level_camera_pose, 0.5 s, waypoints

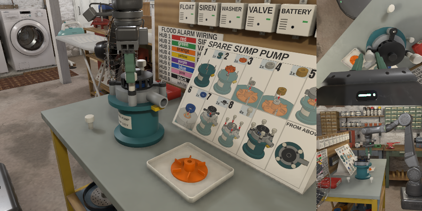R -70 183 596, 0 100 1, -4 -1 100, 36. Base. Camera 396, 0 41 91, 100 1 0
R483546399500600501496499600036 B500500500

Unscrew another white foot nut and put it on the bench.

R483546399500600501587499550036
